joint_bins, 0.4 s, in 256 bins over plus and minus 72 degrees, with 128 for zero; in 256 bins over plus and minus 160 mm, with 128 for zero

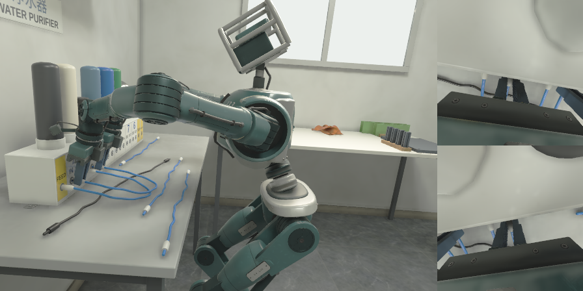R joints 102 0 -104 71 -87 73 -108, 536 71 52, 26 6 -96, -1 -100 -7, 12. L joints 111 42 -117 96 -84 64 -130, 542 202 51, 26 -7 -96, -3 -100 7, 12. Torso joints 257. Base. Camera 164 981 363, -2 -97 -23, -100 0 7

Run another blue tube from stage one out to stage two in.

127 127 128 126 127 127 127 0 127 127 129 126 128 127 127 1 128 128 128 128
